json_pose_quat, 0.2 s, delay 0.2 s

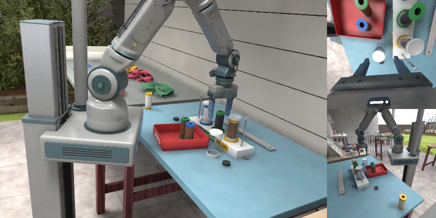R 478 130 179, 0 0 -100, 89 46 0, 72. Base. Camera 240 -913 557, 1 94 -34, 100 1 7
{"arm": {"position": [0.478, 0.130, 0.179], "rotation": [0.002, -0.521, -0.853, 0.000], "gripper": 0.072}, "base": [0.000, 0.000, 0.000]}

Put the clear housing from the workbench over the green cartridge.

{"arm": {"position": [0.473, 0.111, 0.162], "rotation": [0.003, -0.521, -0.853, 0.002]}}
